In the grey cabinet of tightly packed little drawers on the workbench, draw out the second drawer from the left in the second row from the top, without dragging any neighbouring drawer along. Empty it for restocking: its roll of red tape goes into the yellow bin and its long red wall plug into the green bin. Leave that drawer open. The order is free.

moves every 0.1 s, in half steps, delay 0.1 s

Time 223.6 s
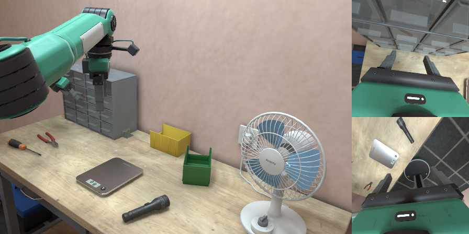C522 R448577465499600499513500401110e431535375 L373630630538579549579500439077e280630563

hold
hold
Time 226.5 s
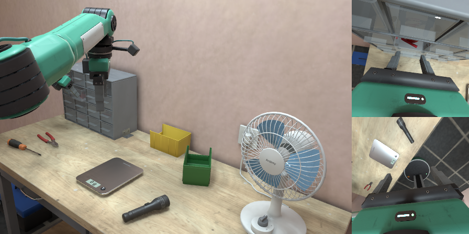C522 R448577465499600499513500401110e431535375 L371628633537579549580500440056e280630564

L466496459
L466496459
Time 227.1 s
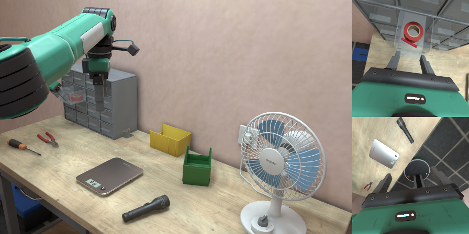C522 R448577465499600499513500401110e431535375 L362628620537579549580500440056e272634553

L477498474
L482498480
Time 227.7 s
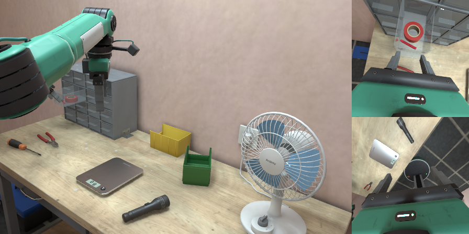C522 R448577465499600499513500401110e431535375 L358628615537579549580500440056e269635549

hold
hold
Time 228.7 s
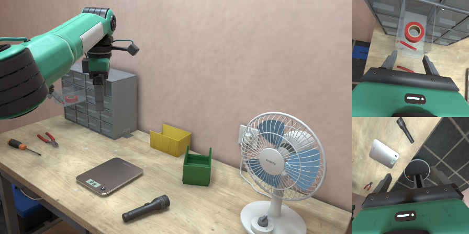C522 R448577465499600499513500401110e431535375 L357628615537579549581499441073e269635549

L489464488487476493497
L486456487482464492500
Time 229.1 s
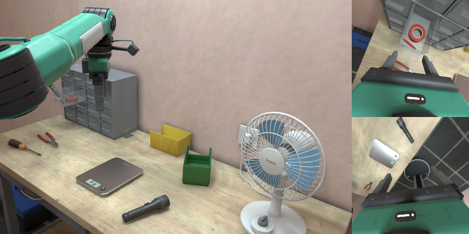C522 R448577465499600499513500401110e431535375 L355620613530583547592487464064e274633556

L500478509473450488500e489434563
L500482509473448488494e490428560
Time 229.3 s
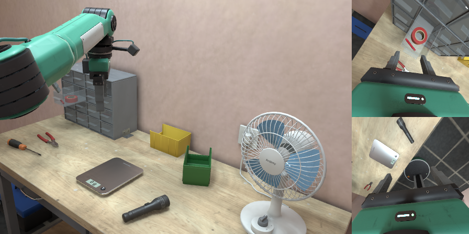C522 R448577465499600499513500401110e431535375 L356618614526586543596480483059e273626562

L500482509473448488500e490428553
L503482510473448488495e491428550
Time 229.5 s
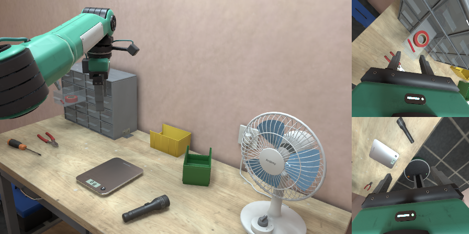C522 R447577465499600499513500401110e431535375 L356616615521590539597475505053e271619568

L505484509473448488500e493430545
L506486511473446488495e502444538
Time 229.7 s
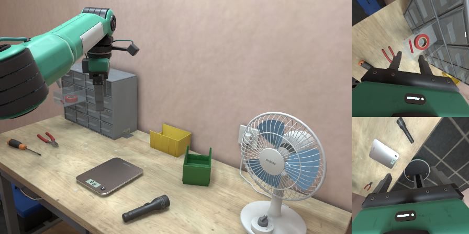C522 R448577465499600499513500401110e431535375 L357615617518592533592472527048e271611573

L506490511473446485500e506456528
L507492512474448487497e506462524
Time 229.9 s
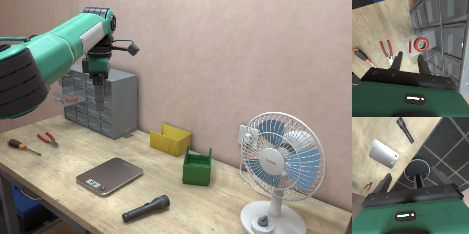C522 R448577465499600499513500401110e431535375 L358614618517595527583471548043e271606576

L509494513473448488500e517476523
L511496512474450487497e520486519
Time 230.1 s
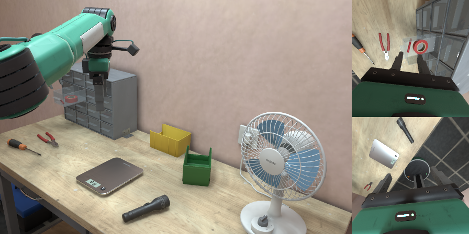C522 R447577465499600499513500401110e431535375 L359613620517596520570474566040e273603578

L511498512474450487500e518490515
R498498496 L511498512474448487500e514488513
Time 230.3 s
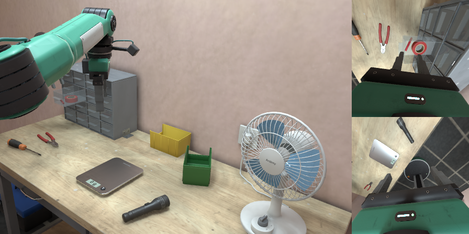C522 R448577465499600499513500401110e431535375 L361614621518597514555478581037e274602580

L511500512474450487500e513490511
L511500512474452487496e516498509
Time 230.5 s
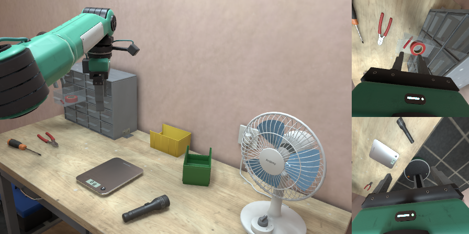C522 R448577465499600499513500401110e431535375 L362614623521597508537485592037e276601581

L511504512480460488500
L511512508486472492500
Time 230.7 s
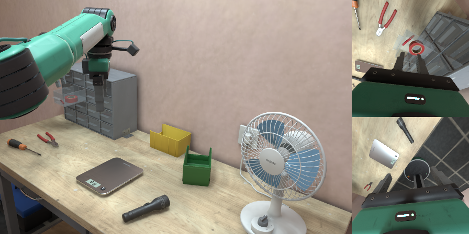C522 R448577465499600499513500401110e431535375 L364614625524597503521492597033e277602582

L511530503491482496500
L514548501
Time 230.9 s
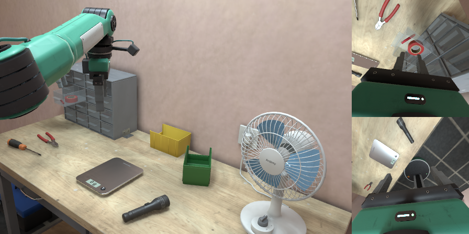C522 R448577465499600499513500401110e431535375 L365618626526597501514495599033e278603581

L515550499500498500500
L511542499
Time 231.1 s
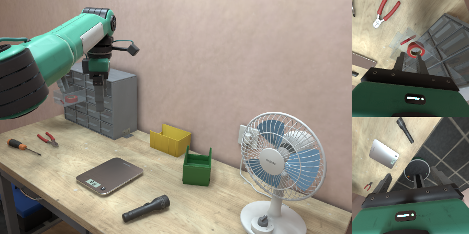C522 R448577465499600499513500401110e431535375 L367624626526597501513496599033e278604581

L504524498e497500499
L500508496e498496501
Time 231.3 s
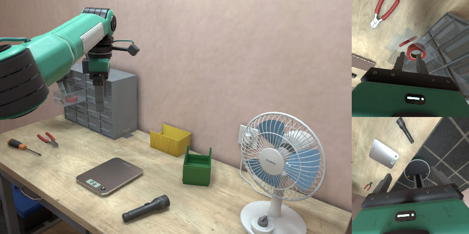C522 R448577465499600499513500401110e431535375 L368627626526597501513496599033e278605580

L498498496
hold
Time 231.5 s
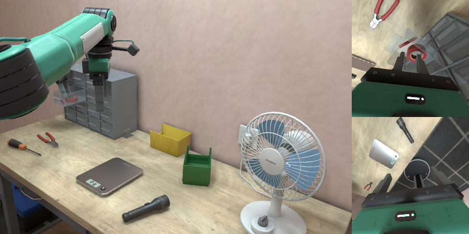C522 R447577465499600499513500401110e431535375 L368627626526597501513496599033e278604580

hold
L503504496499498498500
L506512494499496498500
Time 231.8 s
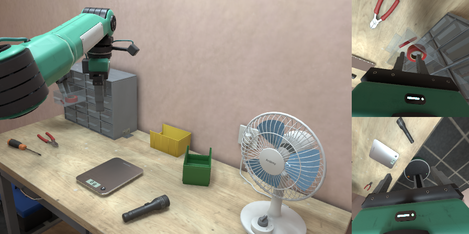C522 R448577465499600499513500401110e431535375 L368627626526597501513496599033e278605580

L506518494500496500500
L506520494
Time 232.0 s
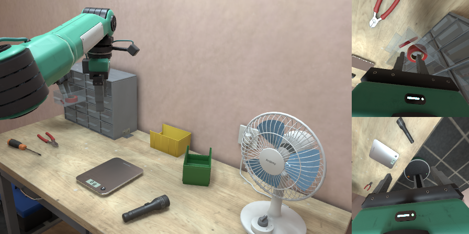C522 R448577465499600499513500401110e431535375 L369629625526596501511496599033e278605580

L505518497
L504514498
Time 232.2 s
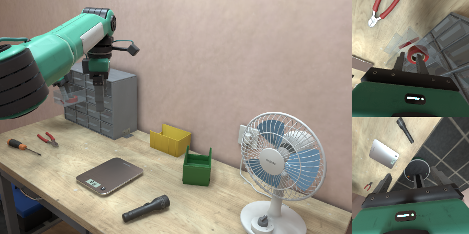C522 R448577465499600499513500401110e431535375 L370632625526597501510496599033e278606580

L501510497
hold
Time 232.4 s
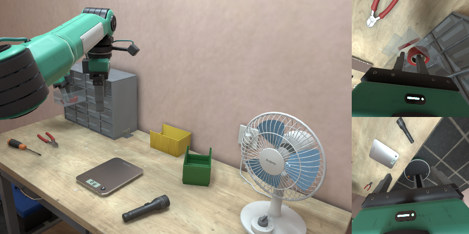C522 R448577465499600499513500401110e431535375 L370634625526597501510496599033e278606580

hold
L498496496502500499467
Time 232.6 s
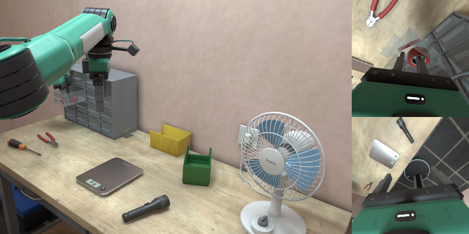C522 R448577465499600499513500401110e431535375 L370634625526597501510496599033e278606580

hold
hold
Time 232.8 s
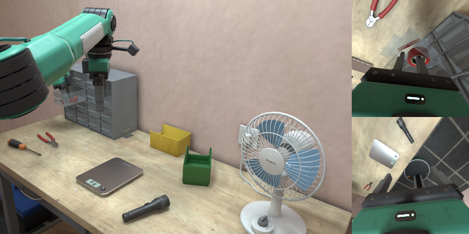C522 R448577465499600499513500401110e431535375 L370634625526596502510495599021e278607580

hold
hold
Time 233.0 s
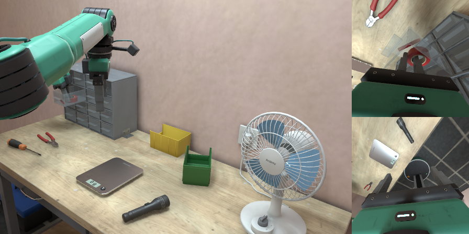C522 R448577465499600499513500401110e431535375 L370634625526596502510495599017e278606580

hold
L497480495
L495458491
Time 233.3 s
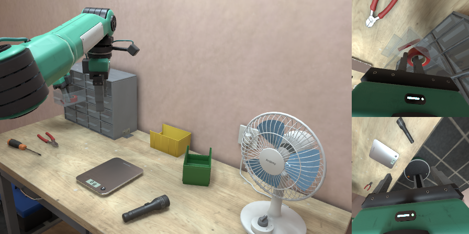C522 R448577465499600499513500401110e431535375 L370634625526596502510496599017e278606580

L495434491e508478514
L494418489e511472519
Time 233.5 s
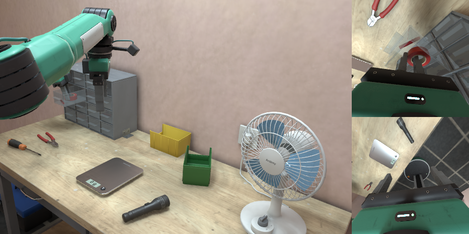C522 R448577465499600499513500401110e431535375 L370628624526596502510495599017e278605581

L499424482
L506440474
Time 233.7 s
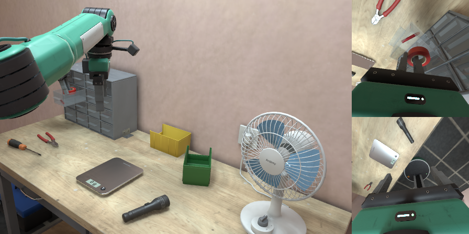C522 R448577465499600499513500401110e431535375 L370619623527596502510495599017e279602582

L521464454
L532486430500502500500
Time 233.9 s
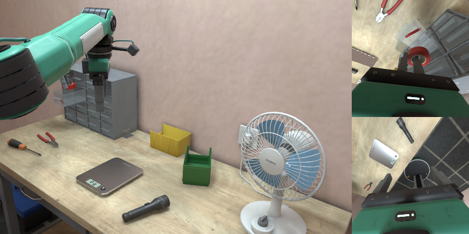C522 R448577465499600499513500401110e431535375 L371614620526596502510495599017e281602583

L546498409502504499500e508492507
L556504399504506498500e514484513
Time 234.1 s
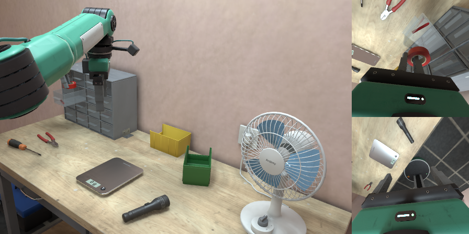C522 R448577465499600499513500401110e431535375 L375613612526596502511495599017e282601584

L565508394504508498500e525474521
L567510402504510498500e534472525
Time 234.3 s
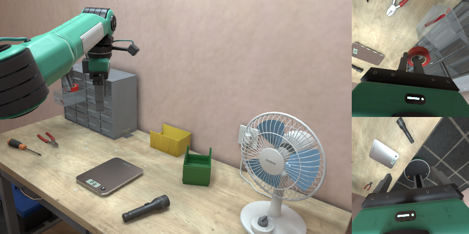C522 R447577465499600499513500401110e431535375 L382614600526596503514493599017e284598586

L557510425504510498500e547506515
L546510450504508498500e562550500
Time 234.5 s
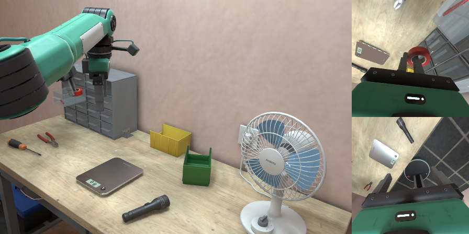C522 R448577465499600499513500401110e431535375 L389616590527596504517491598017e289598588

L542508461504508498500e564566492
L540506460504508498500e566552491
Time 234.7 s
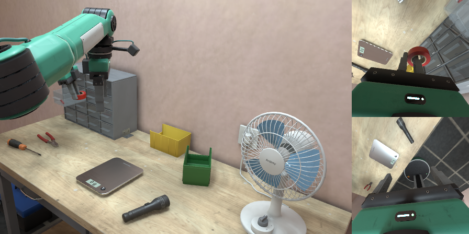C522 R448577465499600499513500401110e431535375 L394617586527596504520490597017e296605587

L553510455506512499500e570530498
L579518445509520500500e581504510
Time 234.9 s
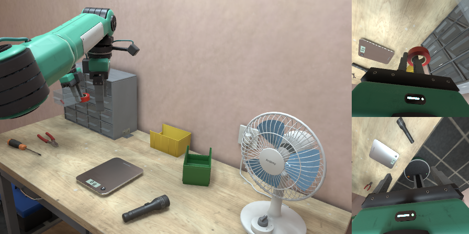C522 R448577465499600499513499401110e431535375 L399618582528596505523489597017e303609587

L598524446512526500500e589484517
L602526458513528499500e593488511
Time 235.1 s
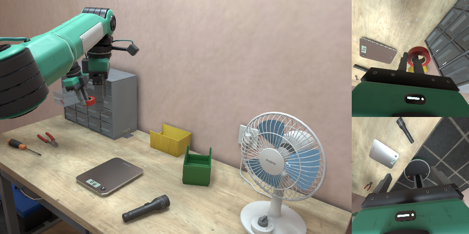C522 R447577465499600499513500401110e431535375 L408621576527596506532485594017e314607588

L604528468514532501500e603508496
L608530477516540505500
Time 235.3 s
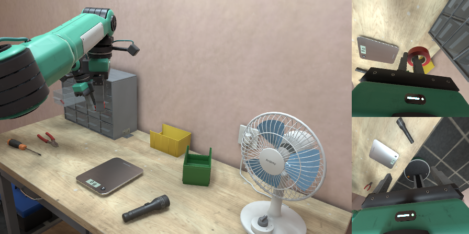C522 R448577465499600499513500401110e431535375 L420625572527596508541481589017e325607588

L614532488517546507500
L613532502518548508500
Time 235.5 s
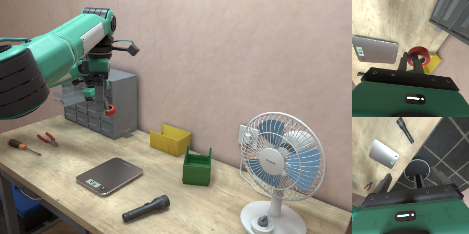C522 R448577465499600499513499401110e431535375 L432628570526596510556477580017e337610585

L609532511520552512500
L599528519520552512500
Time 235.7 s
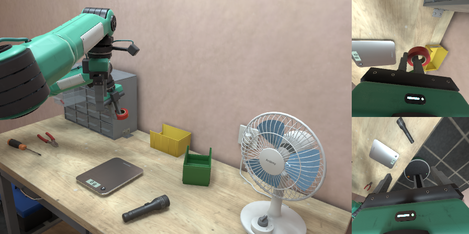C522 R448577465499600499513499401110e431535375 L445632571524596512571475566017e349610581

L591526525518552513500
L583522530518554513500
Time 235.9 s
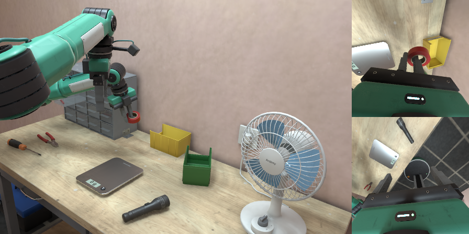C522 R448577465499600499513500401110e431535375 L456636573521597514583475549017e359609578

L575520532518554513500
L568516533518554513500
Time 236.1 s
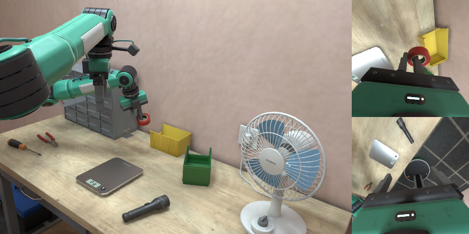C522 R448577465499600499513500401110e431535375 L465638577519597516593477529017e366607575

L562512534517554514500
L556510536517554514500
